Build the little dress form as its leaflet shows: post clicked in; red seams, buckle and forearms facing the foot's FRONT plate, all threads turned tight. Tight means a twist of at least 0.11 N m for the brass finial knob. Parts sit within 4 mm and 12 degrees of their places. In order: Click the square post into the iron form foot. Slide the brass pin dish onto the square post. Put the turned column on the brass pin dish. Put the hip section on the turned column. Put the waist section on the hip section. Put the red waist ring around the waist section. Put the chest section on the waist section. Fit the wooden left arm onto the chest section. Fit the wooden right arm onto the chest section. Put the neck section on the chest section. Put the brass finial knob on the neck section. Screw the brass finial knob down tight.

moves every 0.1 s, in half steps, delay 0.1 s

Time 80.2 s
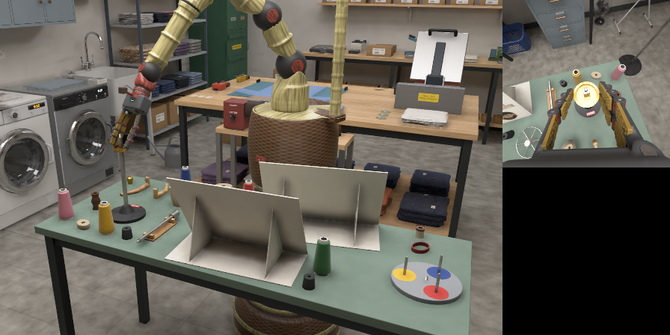C521 R379633656467582454418500557055e466496714

R503570499
R503568499
R503568499
R503570499
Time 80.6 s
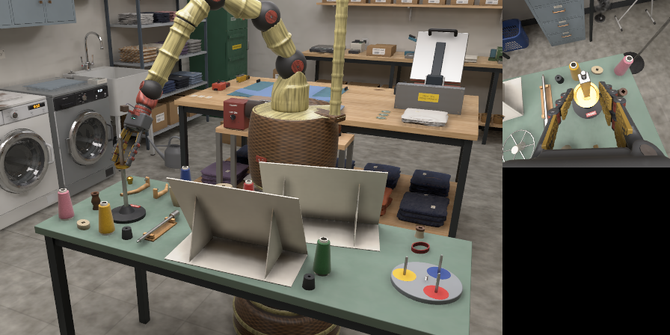C521 R379649656467582454418500557055e460507712

R503570499
R503568499
R503568499
R503568499
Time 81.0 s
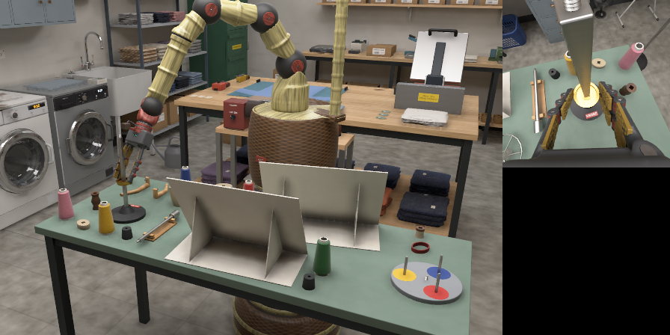C521 R379665656468582454418500557055e456520710

R503568499
R503562499501502503500
R503546499
R504526498499500502500
